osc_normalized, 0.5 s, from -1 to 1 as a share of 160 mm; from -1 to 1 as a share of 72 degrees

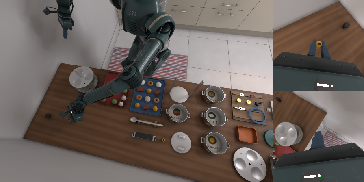R 510 -172 246, 51 1 -86, 0 -100 -2, 0. L 745 290 78, 71 -1 -71, -1 -100 0, 16. Base. Camera 428 633 833, -15 -34 -93, -84 53 -6

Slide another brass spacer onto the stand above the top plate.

[0.000, 0.000, 0.000, 0.000, 0.000, 0.000, 1.00, -0.622, -0.151, 0.299, 0.002, -0.002, 0.001, 0.81, 0.000, 0.000, 0.000]
